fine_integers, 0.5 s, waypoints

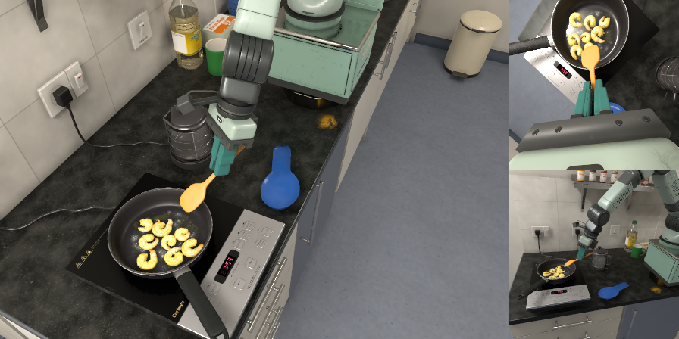R 569 -1 1125, 30 -14 -95, -57 -82 -6, 9. Camera 1011 296 1713, -59 -30 -75, -44 90 -1
56871,-138,112494,29083,-9357,5089,896

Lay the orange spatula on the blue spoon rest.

52009,1137,112854,30559,-5181,8010,630
